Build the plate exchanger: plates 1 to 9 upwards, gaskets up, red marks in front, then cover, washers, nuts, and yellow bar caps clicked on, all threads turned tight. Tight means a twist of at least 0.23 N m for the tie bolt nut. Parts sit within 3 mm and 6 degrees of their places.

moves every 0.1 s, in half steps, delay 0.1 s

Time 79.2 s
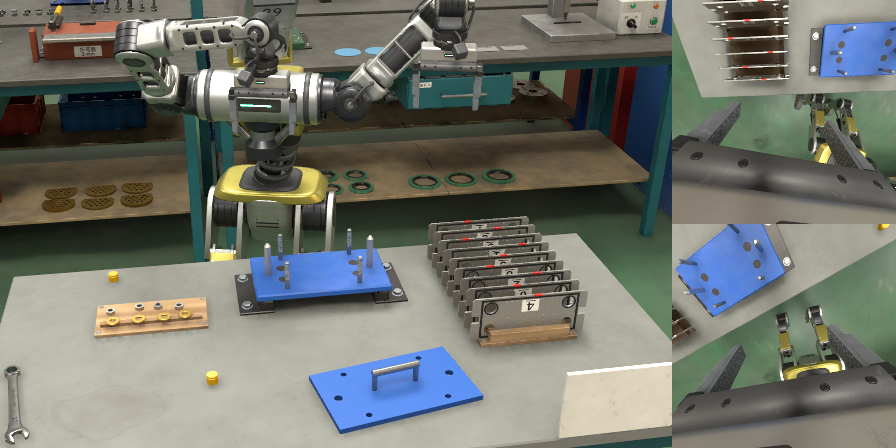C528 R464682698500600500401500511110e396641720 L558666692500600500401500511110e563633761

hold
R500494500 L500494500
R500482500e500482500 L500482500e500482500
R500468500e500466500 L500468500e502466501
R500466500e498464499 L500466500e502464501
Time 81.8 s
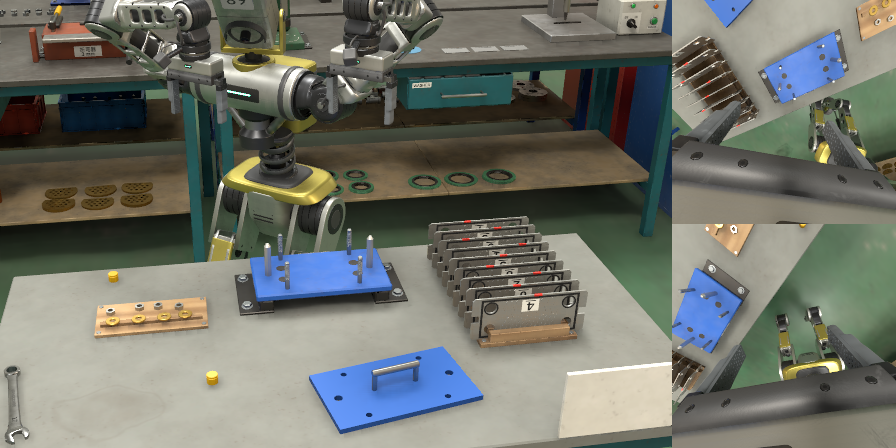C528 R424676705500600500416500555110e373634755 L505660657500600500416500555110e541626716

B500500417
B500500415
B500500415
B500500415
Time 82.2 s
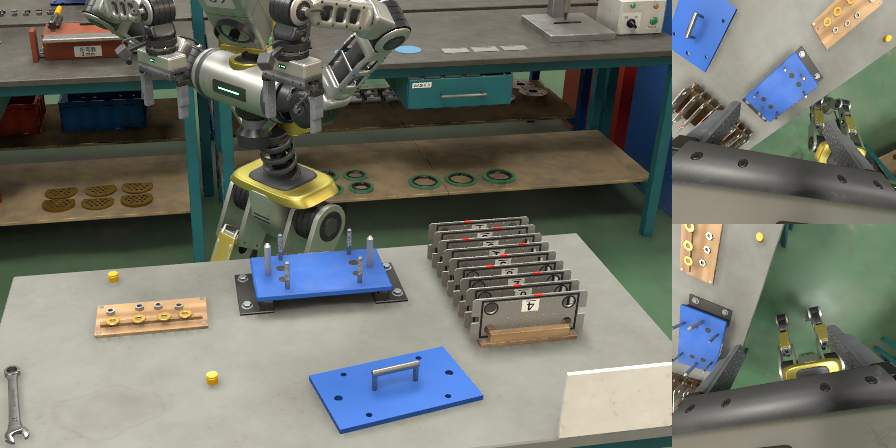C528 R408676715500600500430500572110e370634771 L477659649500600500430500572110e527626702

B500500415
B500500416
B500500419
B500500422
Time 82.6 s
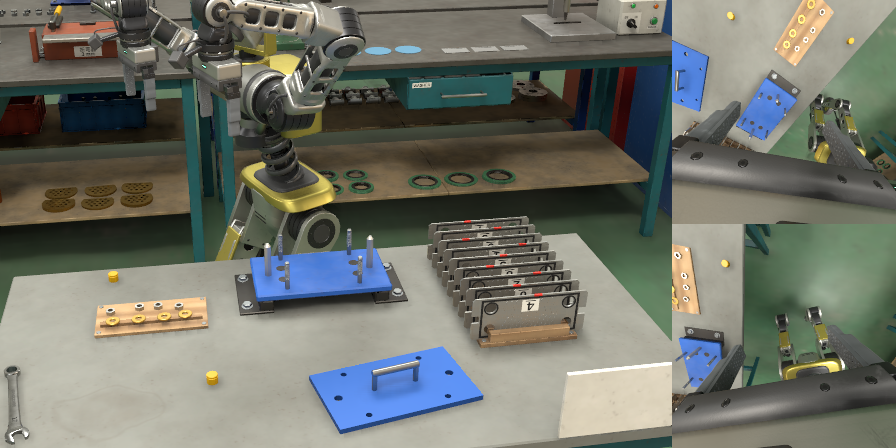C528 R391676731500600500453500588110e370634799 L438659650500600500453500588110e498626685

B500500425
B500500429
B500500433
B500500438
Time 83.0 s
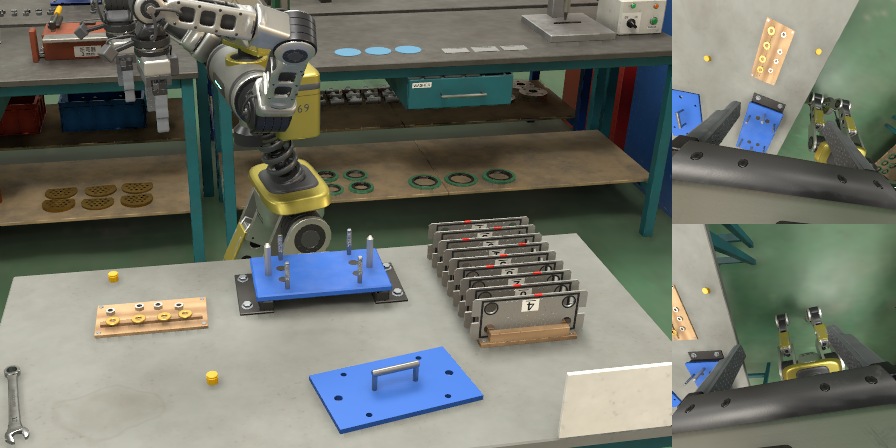C528 R381676747500600500473500596110e375634818 L410659657500600500473500596110e476626678

L501502498 B500500444
B500500450
R501500498 L503500499 B500500456
B500500463
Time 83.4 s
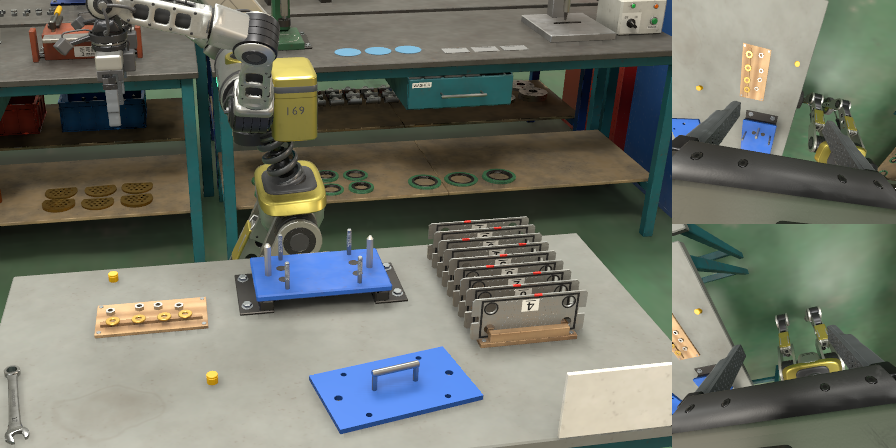C528 R377676759500600500488500599110e382634830 L392660666500600500488500599110e460626677

B500500471
B500500478
B500500485
R501500498 L503500499 B500500493
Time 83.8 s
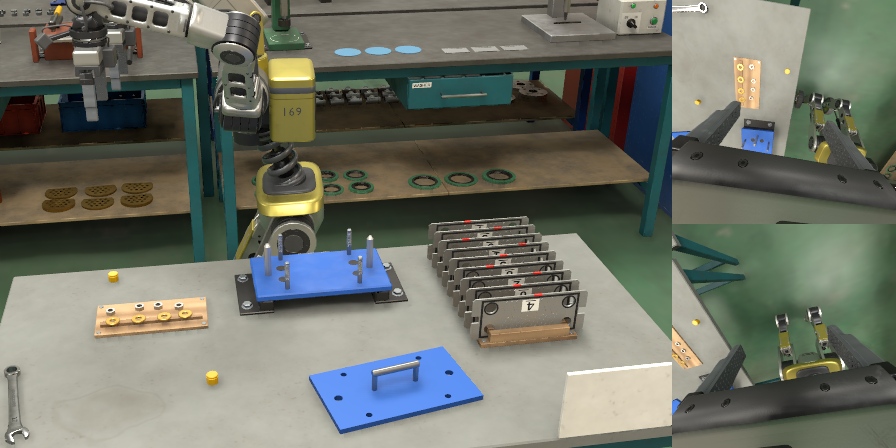C528 R375676765500600500495500600110e385634835 L384659671500600500494500600110e453626677

B497500499
B489500501
B479500502
B469500502
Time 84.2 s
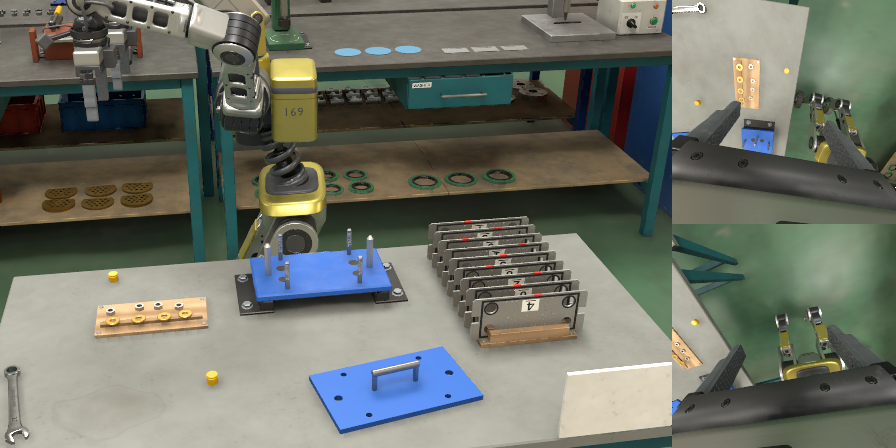C528 R379676765500600500495500600110e390634835 L388660671500600500495500600110e457626677

B460500503
B452500504
B445500505
R502498501 B439500505
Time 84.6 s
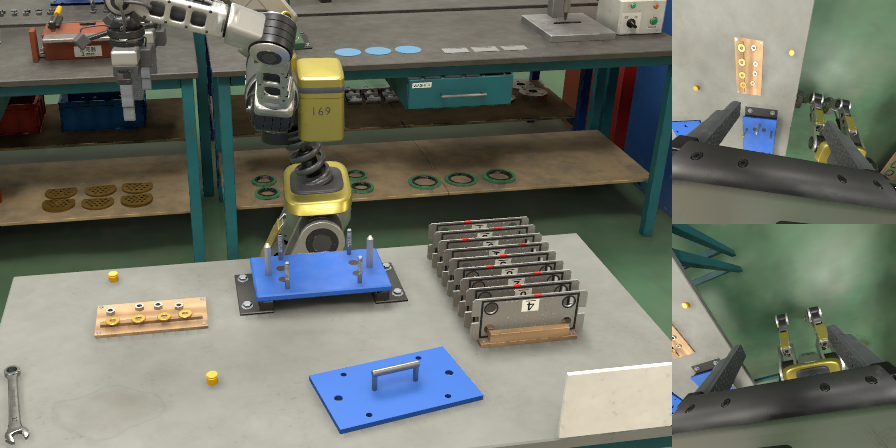C528 R396676765500600500494500600110e403634835 L406660671500600500494500600110e471626678

B435499505
B432499505
L500500500 B430500505
B430500506
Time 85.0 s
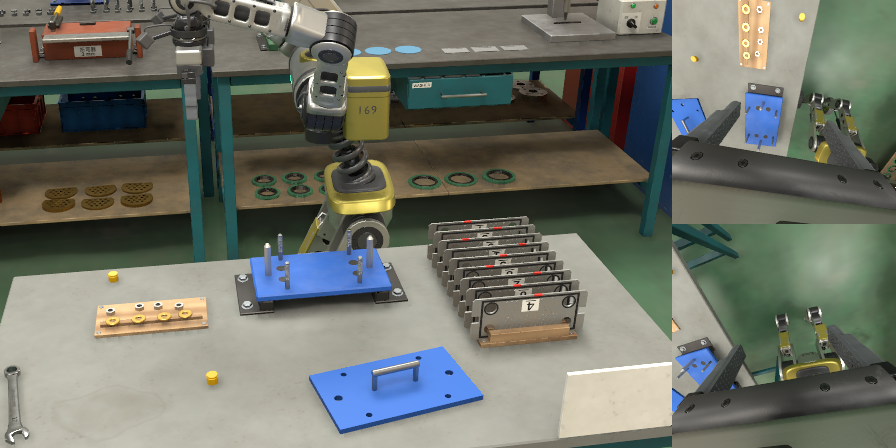C528 R424676766500600500493500600110e429634836 L436659672500600500492500600110e500626680

B432500506
B435499505
B439500505
B444500505
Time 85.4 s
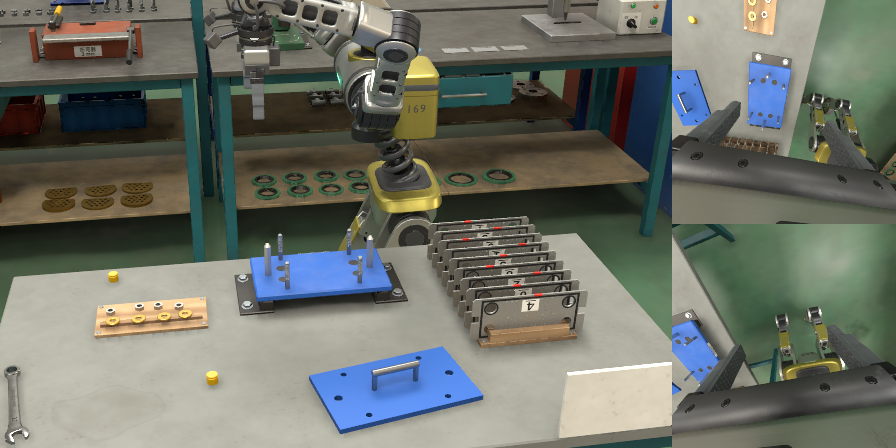C528 R457676767500600500491500600110e464634838 L470659673500600500491500600110e538626682

B451500504
B460500503
B469500502
B478500502
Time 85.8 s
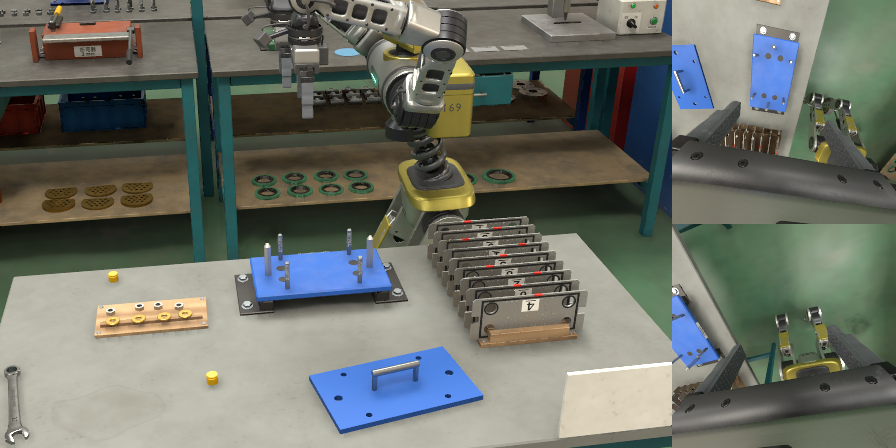C528 R474675768500600500490500599110e478634838 L488659674500600500490500599110e554626684

B487500501
B496500502
B500500508
B501500518
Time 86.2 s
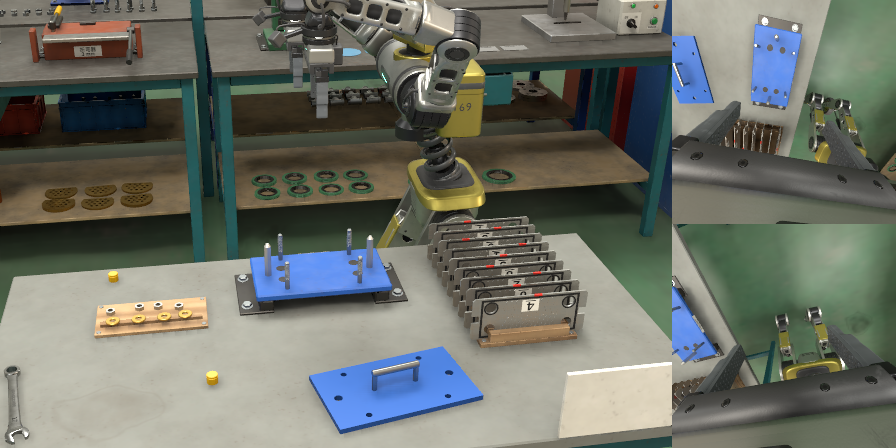C528 R478676767500600500489500599110e484634838 L493660674500600500489500599110e561626684

B500500529
B499500539
R501500498 L503500499 B499500548
B500500556
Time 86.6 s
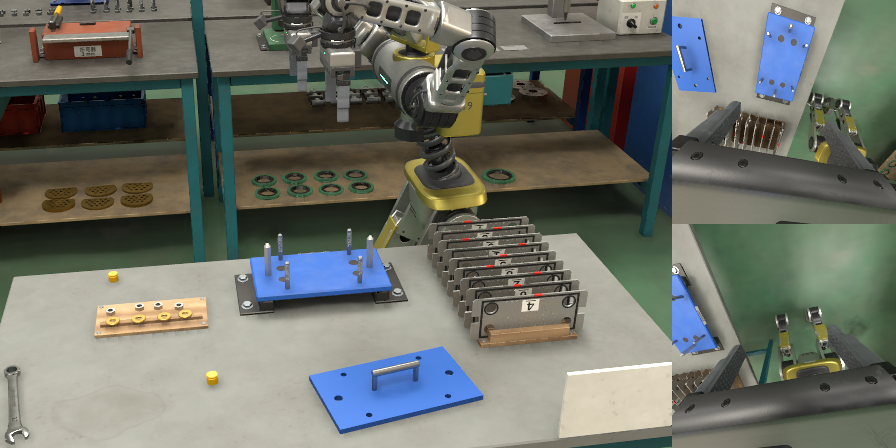C528 R481676759500600500478500598110e479634829 L506660667500600500478500598110e573626685

B500500563
R501500498 B499500569
B499500574
B500500578
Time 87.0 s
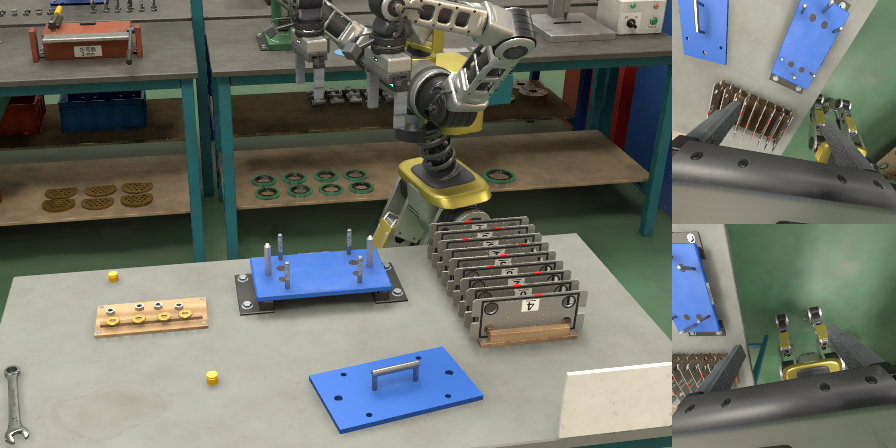C528 R490676743500600500459500591110e474634812 L533660659500600500459500591110e594626690

L502500501 B500500580
B500500581
B499500581
B499500580
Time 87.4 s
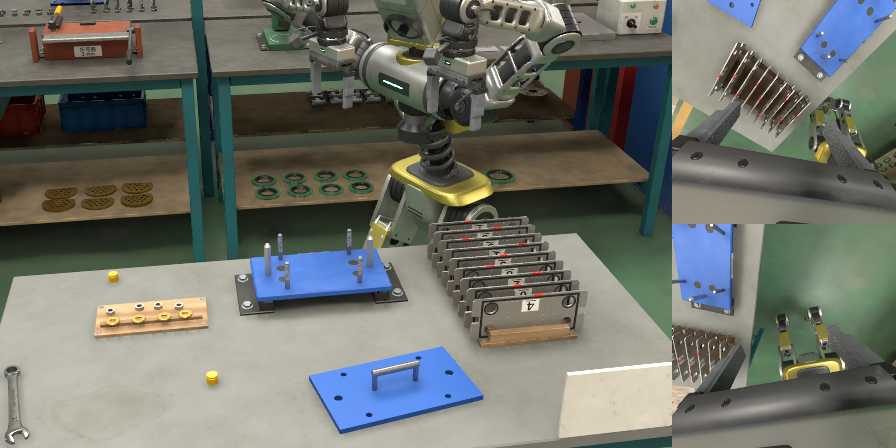C528 R502676729500600500441500580110e471634796 L561660656500600500441500580110e612626698

B500500577
B500500573
B500500568
B500500561
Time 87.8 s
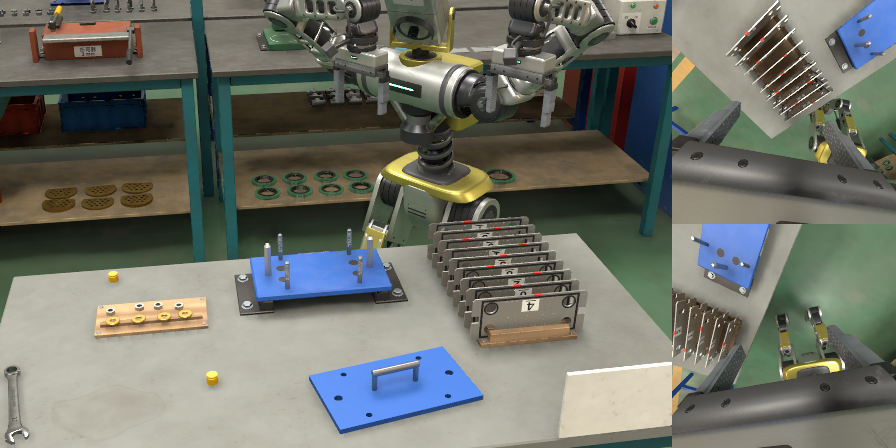C528 R519676717500600500423500563110e474634771 L595660661500600500422500563110e636626716

L500498500 B500500553
B500500545
L498500499 B499500536
R499500502 L498500499 B499500526
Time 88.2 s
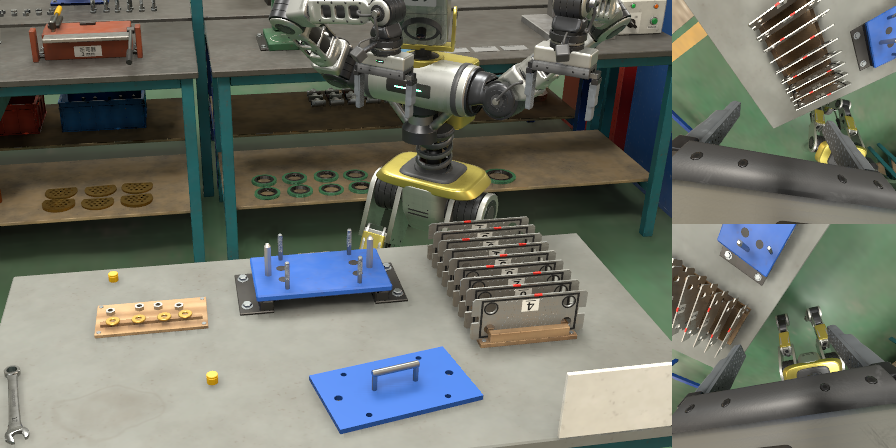C528 R530676712500600500414500552110e477634760 L613660667500600500414500552110e646626727

R497500501 L498500499 B500500516
L496500499
hold
hold
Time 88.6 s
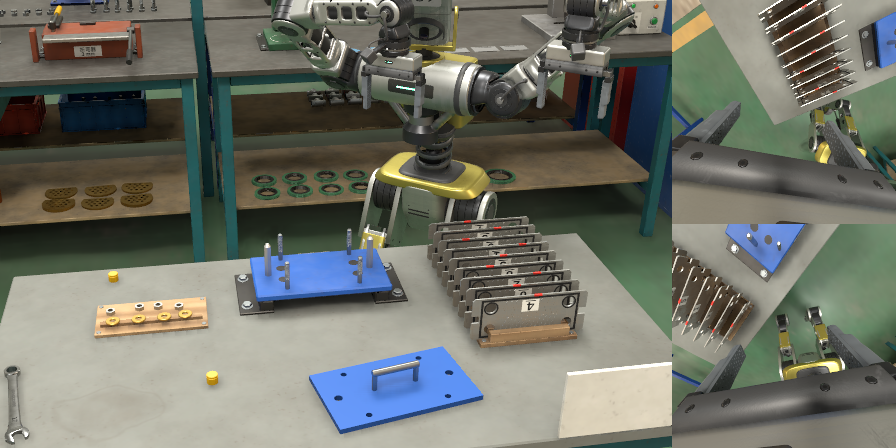C528 R532676711500600500413500549110e478634757 L616660668500600500413500549110e648626729

hold
hold
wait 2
L504502499
L515510499499500502500
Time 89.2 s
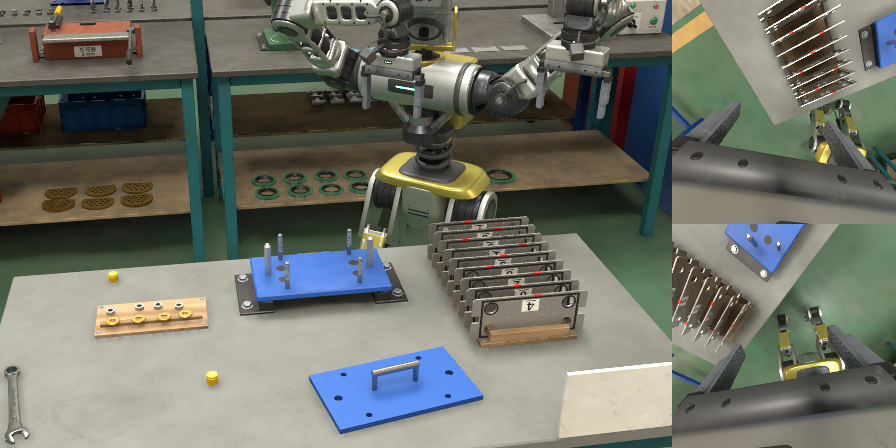C528 R532676711500600500413500549110e478634757 L616660668500600500413500549110e648626729

L528522499498500506500
L539534498499502508500
L545546498499504510500
L545560498499506510500
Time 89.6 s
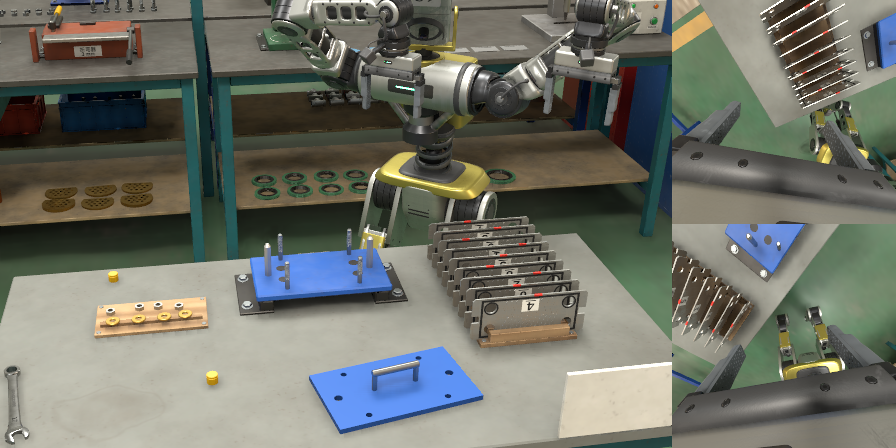C528 R532676711500600500413500549110e478634757 L622665668496600499414497550110e656634730

L539574496500510513500
L525586494499514515500
L507594492499520515500
L484596491497526514500e535586484
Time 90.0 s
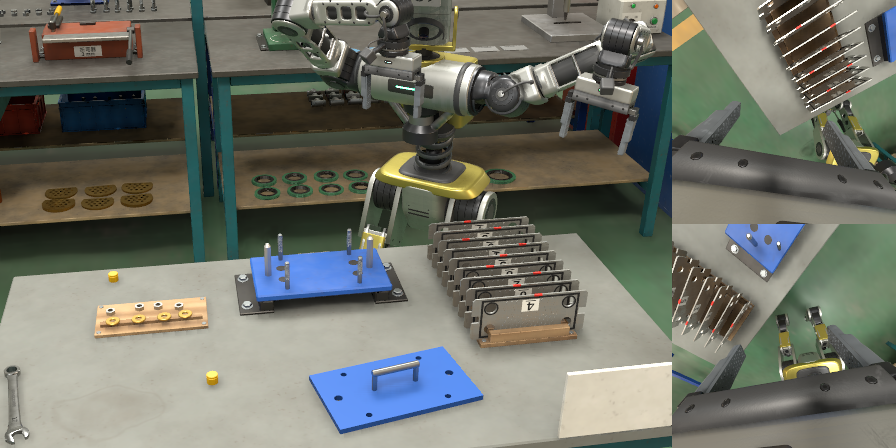C528 R532676711500600500413500549110e478634757 L629682667485599499419488557110e666649730

L461594489493532515500e526592473
L439586488491538514500e515592463
L419574490490542511500e501584454
L406562492488544511500e490574448
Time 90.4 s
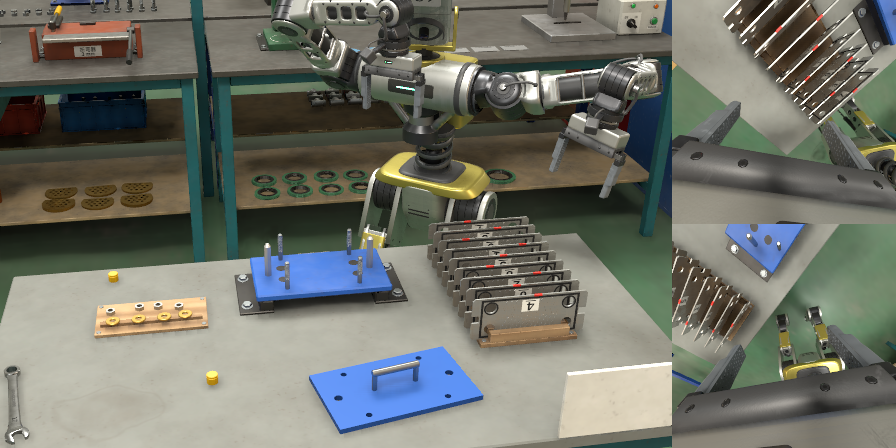C528 R532676711500600500413500549110e478634757 L620701664475597500438484576110e670668723

L401548494485544508500e482564448
L401532499483542507500
L408522503484538505500
Re501500498 L420512505484534505500e473526461
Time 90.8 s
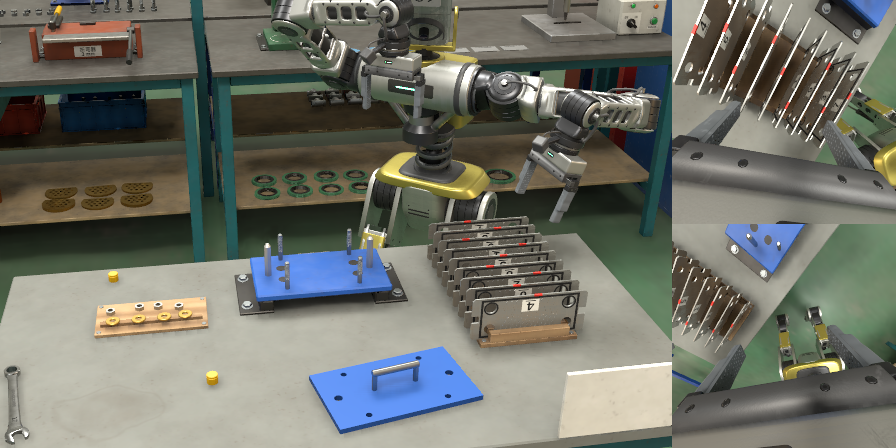C528 R532676711500600500413500549110e478634757 L601710663470595498462490592110e666678714

L435506506486528504500e478514470
L452500505489520503500e483508475
L471502505493512502500e490506486
L487500502e497500497
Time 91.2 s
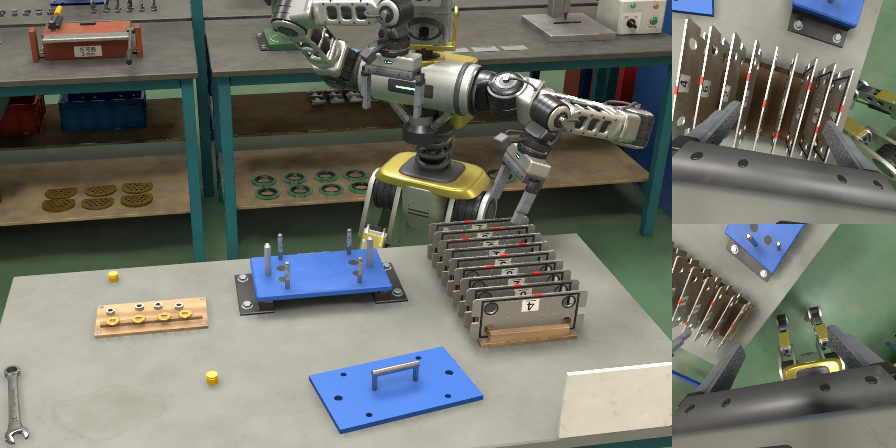C528 R532676711500600500413500549110e478634757 L587711664467594495483499599110e661683707

hold
hold
hold
R490504492498494499500 L502508501500500500460
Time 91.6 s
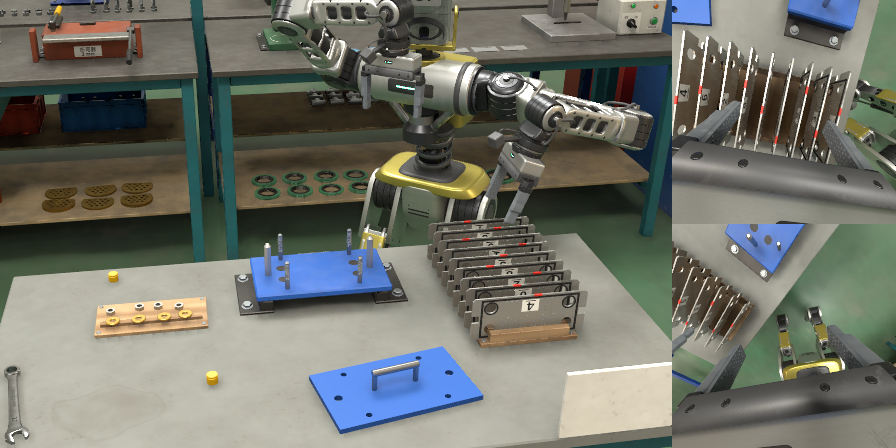C528 R532676711500600500413500549110e478634757 L585711665466594494485500599110e661683706

R477508486496486501500 L502518501500500500460
R456514473492476499500 L500530500500500500460
R439518461490470499500 L501540498500500500460
R422524451489468501500 L501546498502500501460
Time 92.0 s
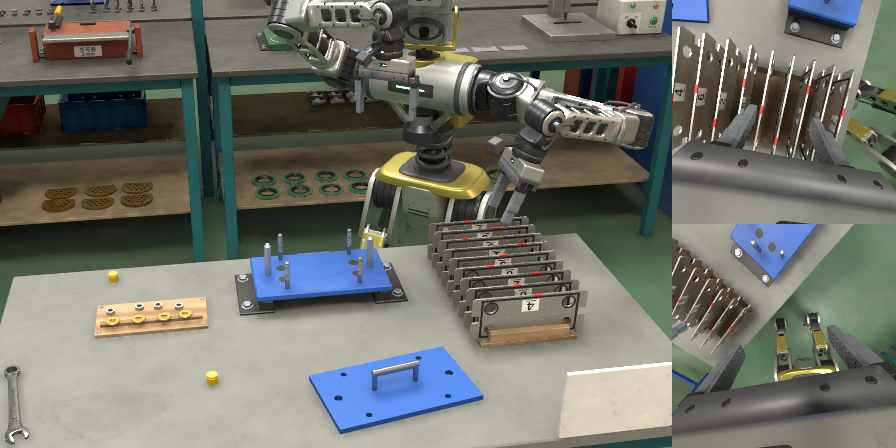C528 R525678707501600496408502538110e472638757 L585716665466594494485500599055e662683708

R411528443489468501500e458532507 L500546500502500501483
R408530440489466503500 L500534500
R408528442489466503500 L500522500
R408528442488468504500 L500510500
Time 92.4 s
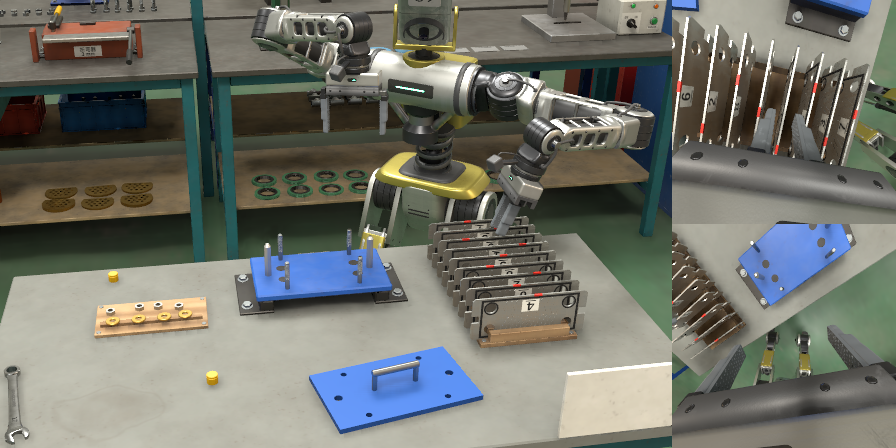C528 R509683696502599489402504517110e465644758 L585724665466594495485499599024e662683708

R406528441488468504500 L500504500
R408530440488468504500e478532501
R410530442488468504500e484528499
R418526448487468506500
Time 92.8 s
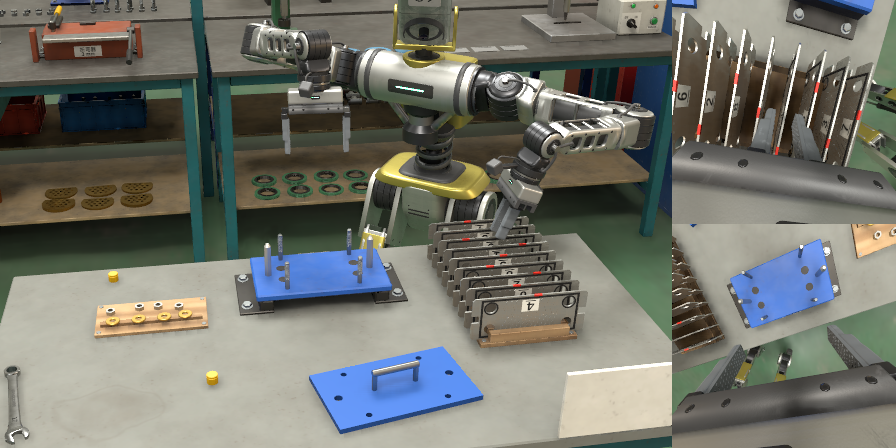C528 R489689684503598482400502493110e459652758 L585726665466594495485500599024e663683709

R430522456487468506500
R450514466489474507500
R469508479492484504500
R487502489495492503500
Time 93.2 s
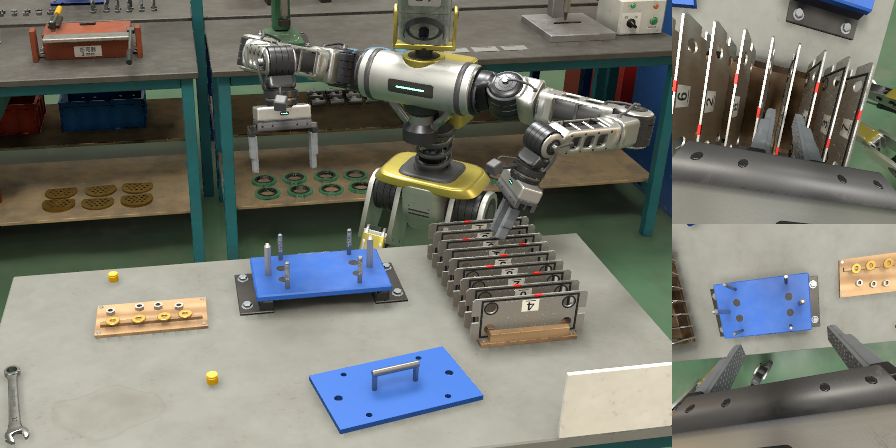C528 R474694674504596474405496470110e457658757 L585726665466594495485500599024e663683709

hold
R500500500
hold
hold
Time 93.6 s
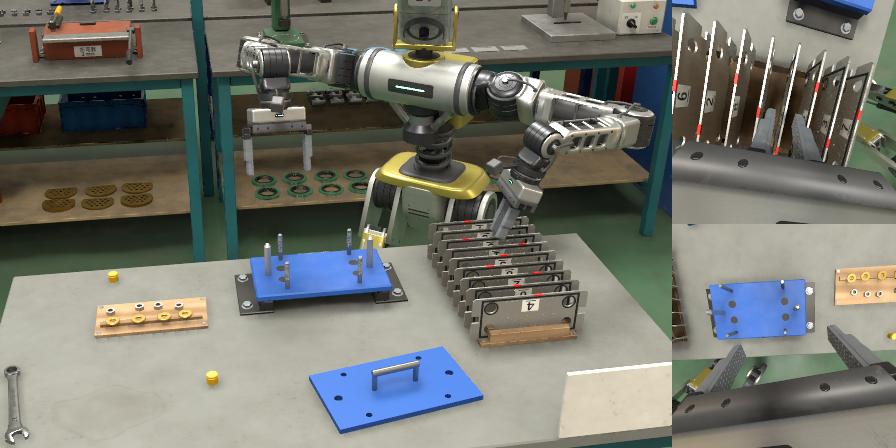C528 R473694673504596472405495468110e457658757 L585725665466594495485500599024e663683709

R499500496 L497500495 B498500500
R495500490 L493500489 B494500500
R492500485 L491498484 B491500500
R489498482 L489498482 B489500500
R490500480 L489500482 B489500500
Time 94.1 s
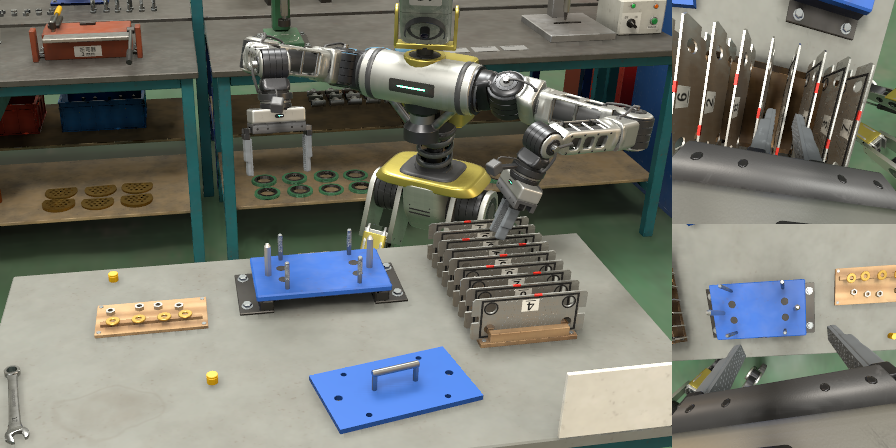C528 R473694673504596473405495468110e461658758 L585725665466594495485499599024e662685709

R491502484 L491500484 B490500500
R495500490 L495500490 B493500500
L497500495
hold
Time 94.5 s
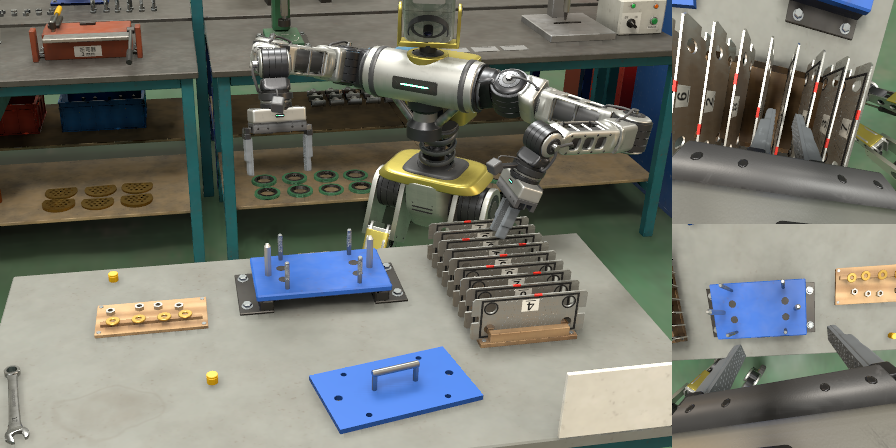C528 R473694673504596473405495468110e464659758 L585725665466594495485499599024e662686709

hold
hold
hold
L501504503
L503512505
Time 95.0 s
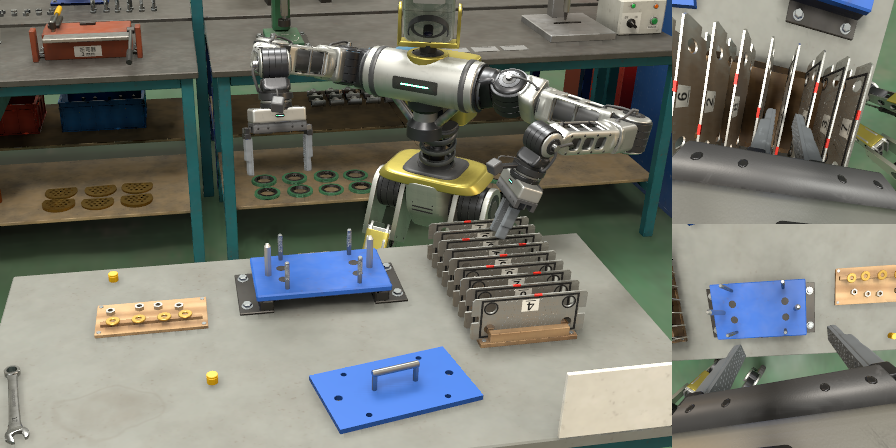C528 R473694673504596472405495468110e465659758 L585725665466594495485500599024e662686709

L504520506
L504526506498500499500
L503532503
L501534503
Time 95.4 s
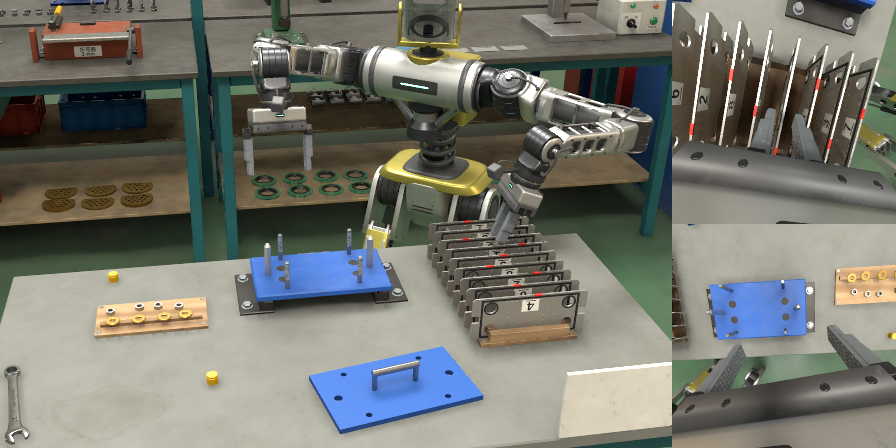C528 R473694673504596472405495468110e465659758 L586730666466594495485500599024e663686711

L502530501
L500522500
L500510500
hold
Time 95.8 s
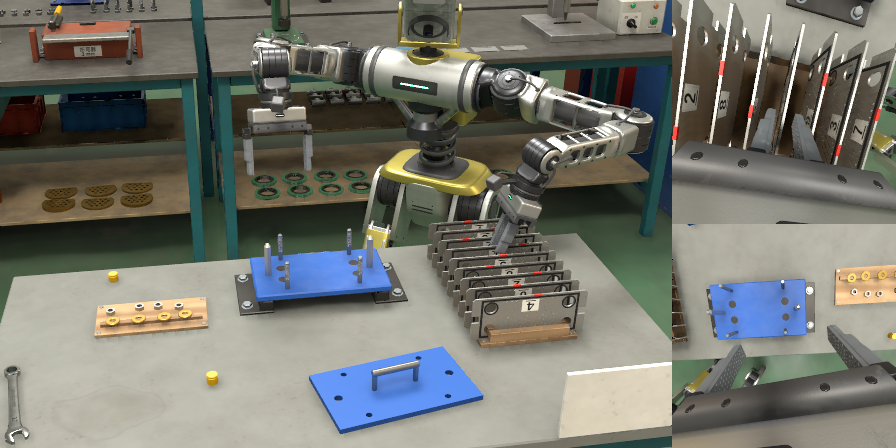C528 R473694673504596472405495468110e465659758 L586736666466594494485500599024e663686711

L500500500
L500500500500500500476
hold
hold
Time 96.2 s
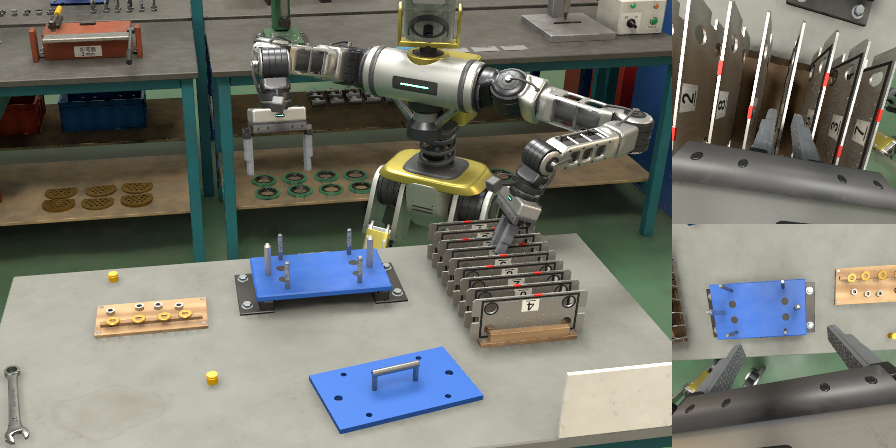C528 R473694673504596472405495468110e465659758 L586736666466594494485500599003e663686711

hold
L500498500
L500492500
L500476500
L499456502
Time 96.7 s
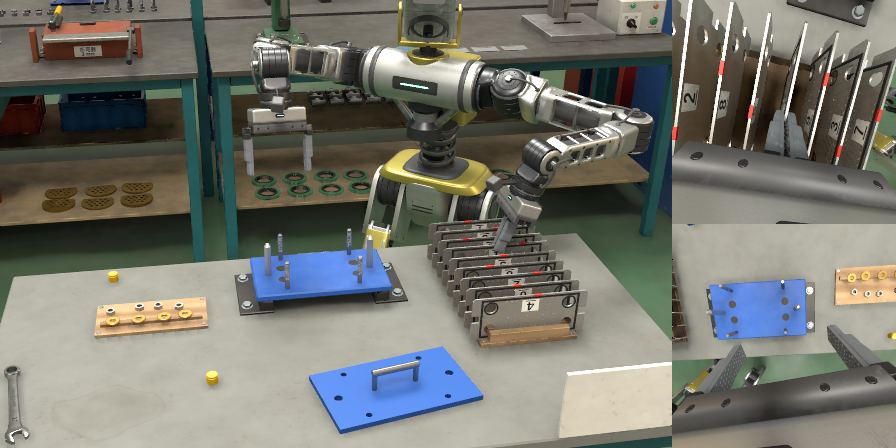C528 R473694673504596472405495468110e465659758 L586735666466594494485500599003e663686711

L497434501
L497414501
L490410499496500501500
L473420499490500499500
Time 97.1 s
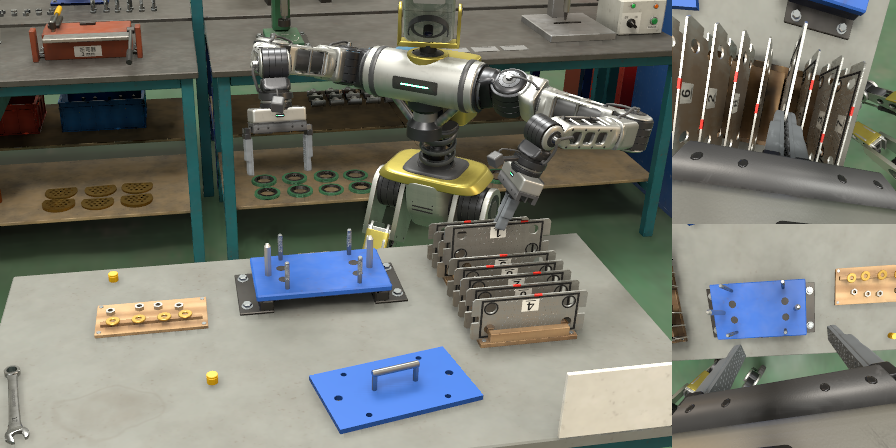C528 R473694673504596472405495468110e465659758 L586717666466594493485501599003e661685709

L453442501480500497500
L432466503472500495500
L419482503466500495500
L408490503463500496500
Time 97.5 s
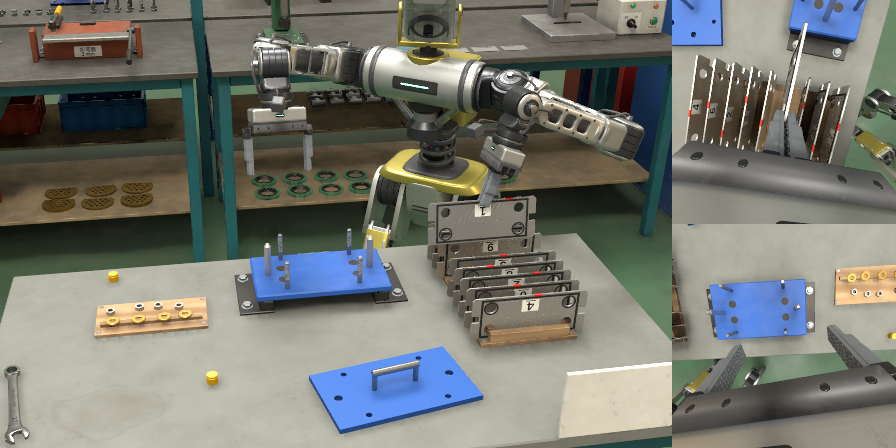C528 R473694673504596472405495468110e465659758 L575709666469593479485517597003e655687703

L406494504461500496500e423510451
L404494504461500496500
L406496504462500494500
L406500504462500494500
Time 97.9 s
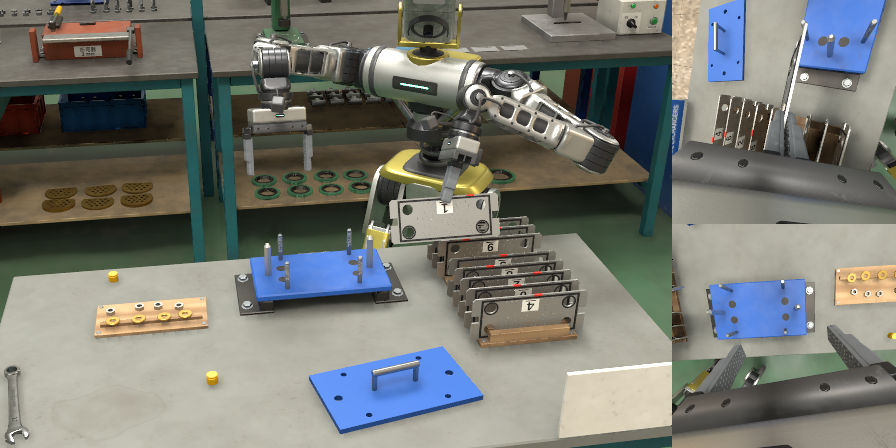C528 R473694673504596472405495469110e465659758 L552708667474583451486547587003e633690690

L406508504460500495500
L406514504460502495500
L405522506461502496500
L405526506462500494500
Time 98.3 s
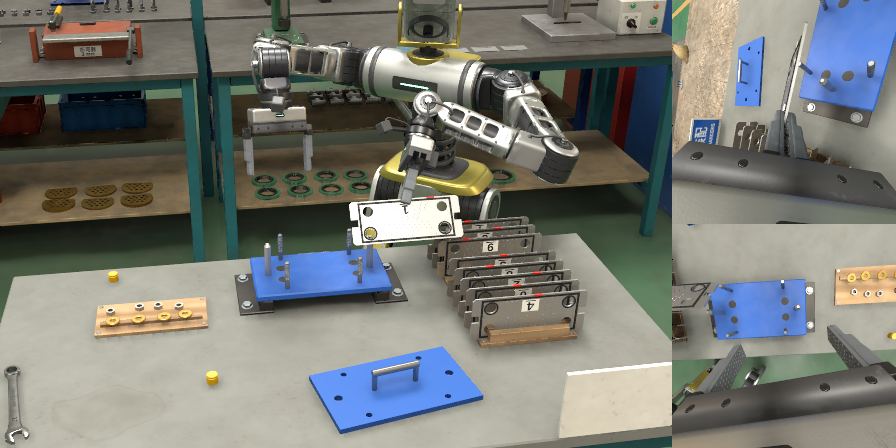C528 R473694673504596472405495469110e465659758 L534710668476569431489568572003e616693686

L407528507460500493500
L407528507460500495500
L407530507461500496500e401508520
L405530506462500494500
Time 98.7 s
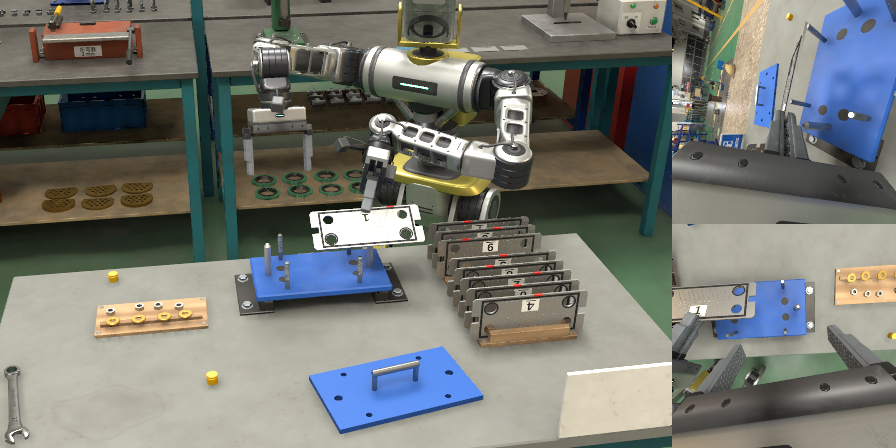C528 R473694673504596472405495468110e465659758 L512717670479544413492588547003e588696688

L411526506464500494500
L422524508468502494500
L439518505474502496500
L460514501482500496500
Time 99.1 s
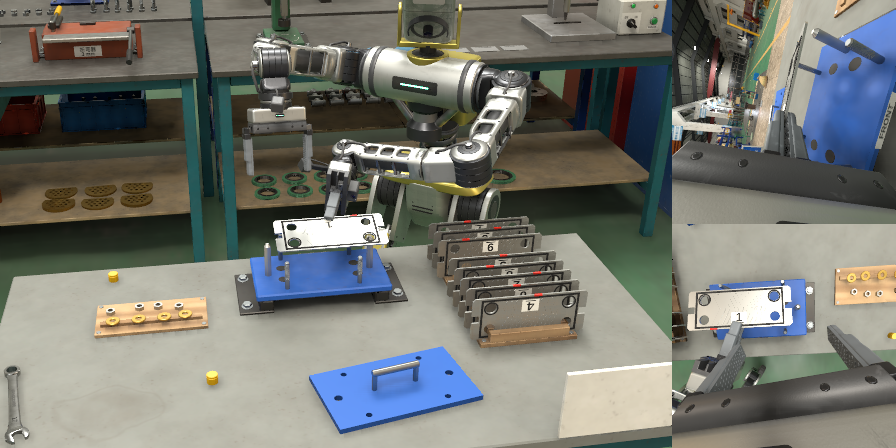C528 R473694673504596472405495469110e465659758 L495722672480523405496597524003e571699695

L479508499491500497500
L492504499496500499500
hold
hold
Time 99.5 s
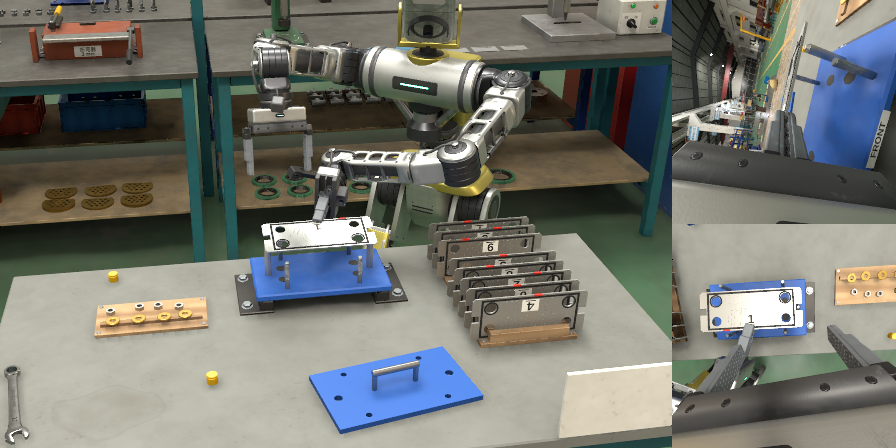C528 R473694673504596472405495468110e465659758 L492723672481519404497598520003e568700697

hold
L503504499
L503510497
L501518498
L501524498
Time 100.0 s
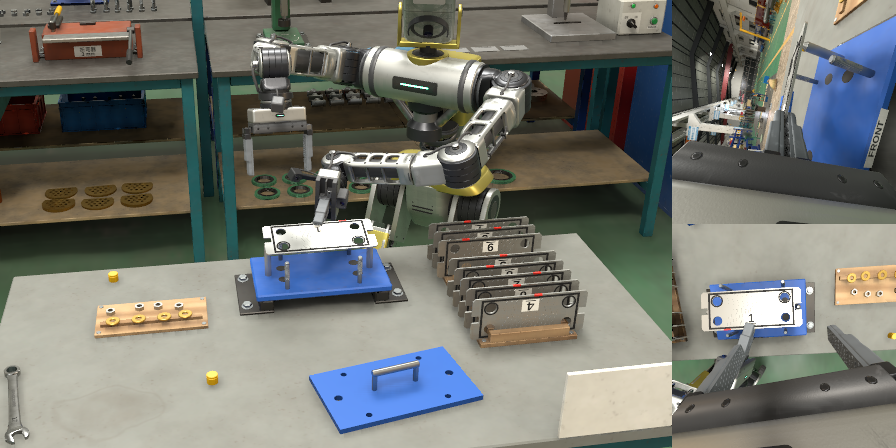C528 R473694673504596472405495468110e465659758 L492725671481520404497598521003e568701698

L500530500
L500538500
L501546498e497518509
L501546498e494518511
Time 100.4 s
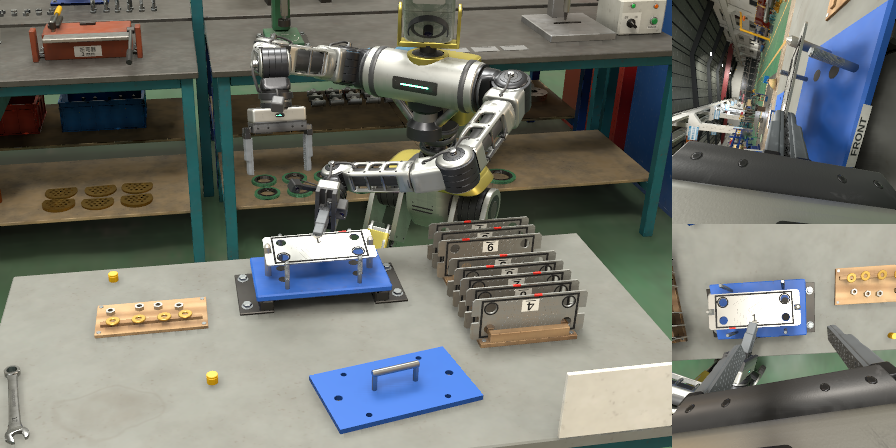C528 R473694673504596472405495468110e465659758 L492733671481519404497598520003e568705699

L503544499e497518509
L503538499
L501524498
L501514498500498500510
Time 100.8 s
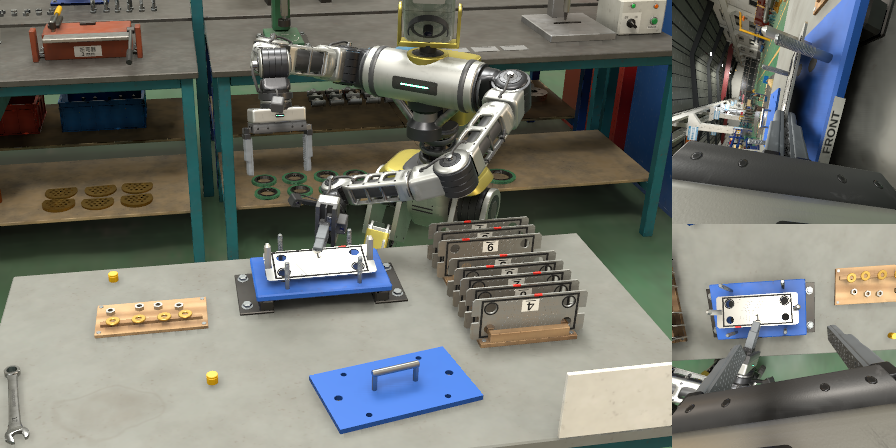C528 R473694673504596472405495469110e465659758 L492740671481519404497598520003e567708701

L501504498500498500506
hold
hold
hold
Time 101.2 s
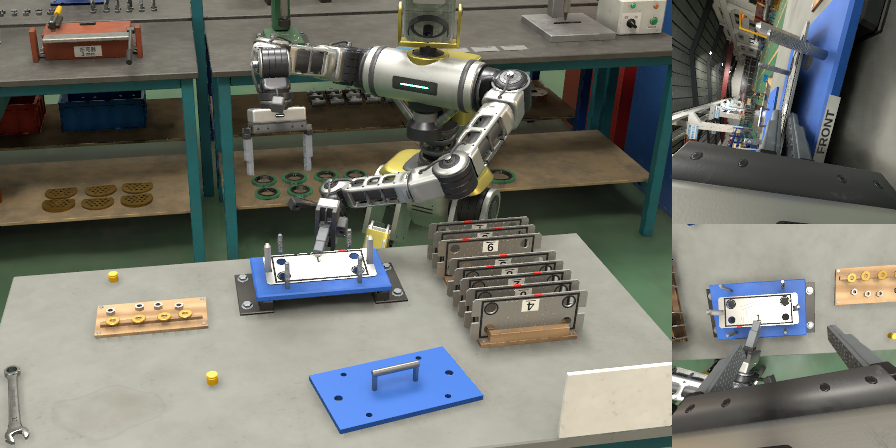C528 R473694673504596472405495468110e465659758 L492742671481519404497598520009e567709701

L499500504
L499500508
L499498515
L497494520
L498478525
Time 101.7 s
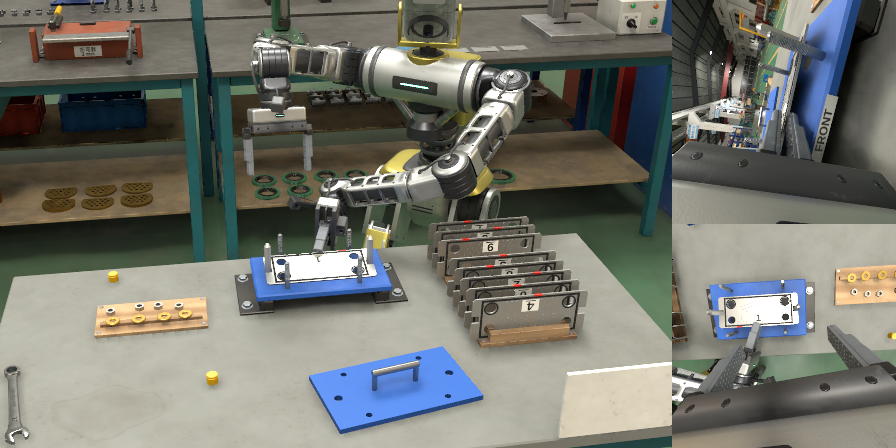C528 R473694673504596472405495468110e465659758 L492741673482519404497598520009e567709702

L502460526500500500515
L509432522
L520424515502500501500
L534426499508500503500e530460466
